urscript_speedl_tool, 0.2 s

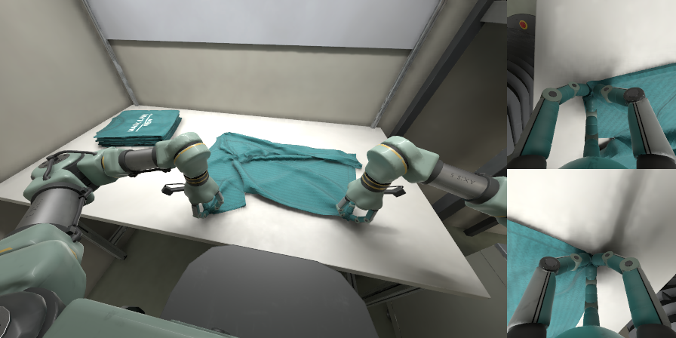R 304 478 285, 0 100 1, -48 1 -87, 5, tips 0 -12 144, 9 5 143, -9 5 144. L -148 478 304, 0 100 0, -63 0 78, 8, tips 0 12 143, 11 -6 144, -10 -6 143. Base. Camera 491, 0 70 72, 100 0 0

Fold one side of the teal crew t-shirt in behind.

speedl(in_tool([0.000, 0.000, -0.004, 0.00, 0.00, 0.00]), a=5) # right
rq_move(231) # right
set_thumb([0.000, -0.020, 0.003]) # right
set_index([0.018, 0.011, 0.003]) # right
set_middle([-0.016, 0.011, 0.001]) # right
speedl(in_tool([0.003, -0.003, -0.001, 0.00, 0.00, 0.00]), a=5) # left
rq_move(224) # left
set_thumb([0.000, 0.015, 0.004]) # left
set_index([0.018, -0.010, 0.004]) # left
set_middle([-0.016, -0.008, 0.006]) # left
set_base([0.000, 0.000, 0.00])
